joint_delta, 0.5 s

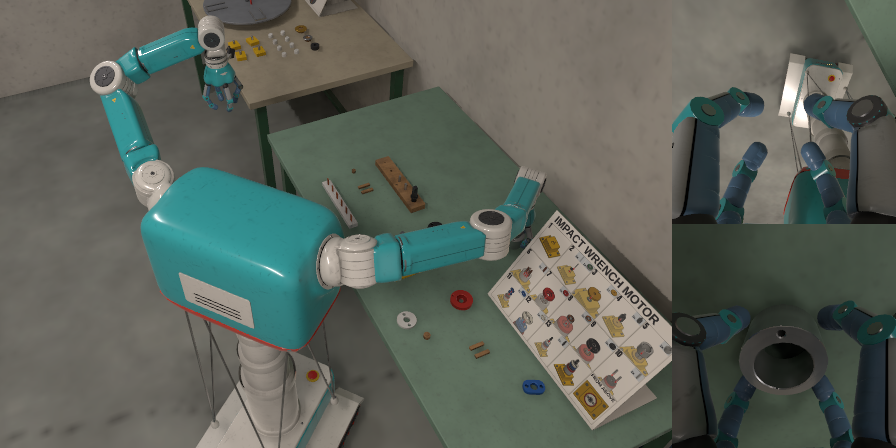R joints 69 67 -76 52 98 -78 -58, 539 -549 29, 0 0 -100, 56 83 0, 67, tips 0 -40 123, 40 0 123, 0 40 123, -40 0 123. L joints 103 78 -65 104 -63 108 20, 401 299 331, 0 -1 -100, 82 -57 1, 43, tips 0 28 123, 28 0 123, 0 -28 123, -29 0 123. Torso joints 404. Base. Camera -716 -614 1329, 61 31 -73, 44 -90 -2

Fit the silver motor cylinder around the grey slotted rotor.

R500501500501500500500490t500505500i495500500m500495500r505500500 L500500500500500500500501t500500500i500500500m500500500r499500500 B500500500
